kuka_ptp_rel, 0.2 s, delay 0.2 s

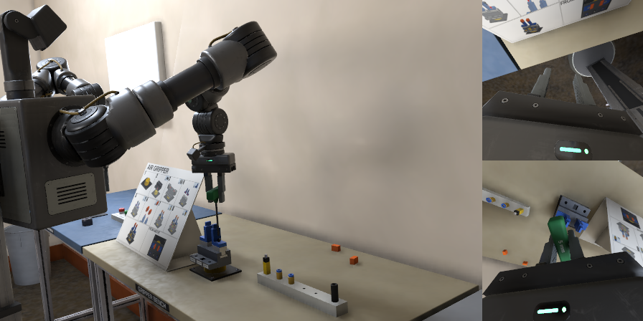R joints 120 30 -120 123 -64 15 -21, 450 -216 217, 0 0 -100, -35 94 0, 21. L joints 120 27 -110 139 -66 13 155, 370 183 227, 0 0 -100, -71 -70 0, 44. Torso joints 764. Base. Camera -523 -1140 500, 76 64 -14, 64 -77 -7

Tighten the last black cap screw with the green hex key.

R: PTP_REL {A1 0.13, A2 -0.17, A3 -0.21, A4 0.30, A5 0.36, A6 -0.22, A7 -24.44}
R: GRIP(0.0)
